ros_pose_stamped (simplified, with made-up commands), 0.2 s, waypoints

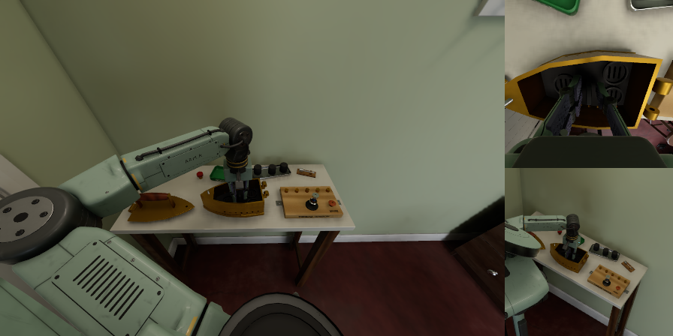R 579 215 54, 0 0 -100, 48 -88 0, 24. Base. Camera 234 31 520, 70 28 -66, 37 -93 0
pose: {position: {x: 0.5787, y: 0.2154, z: 0.0540}, orientation: {x: -0.969, y: -0.246, z: -0.001, w: 0.001}}
gripper: {position: 0.0239}
base: {forward: 0.0000, left: 0.0000, turn_left: 0.000}

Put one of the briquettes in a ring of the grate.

pose: {position: {x: 0.5787, y: 0.2154, z: 0.0600}, orientation: {x: -0.969, y: -0.246, z: -0.001, w: 0.002}}
base: {forward: -0.0003, left: 0.0001, turn_left: 0.000}
